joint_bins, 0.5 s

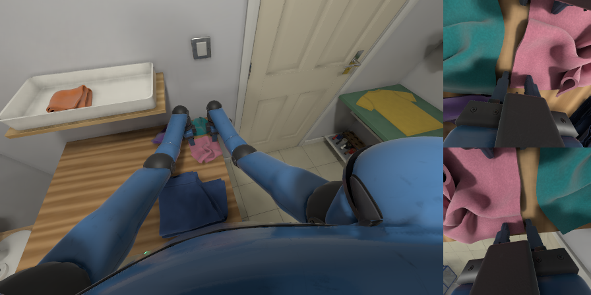R joints -9 42 52 5 -96 -82, 650 -112 775, -5 7 -100, 100 2 -5, 36. L joints -17 49 38 5 -89 -71, 655 23 776, -5 -7 -100, -100 -4 6, 36. Torso joints 597. Base. Camera 98 -18 1510, 53 -14 -84, -26 -97 0

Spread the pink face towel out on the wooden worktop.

128 126 131 127 127 128 77 128 125 132 128 127 129 73 128 128 128 128
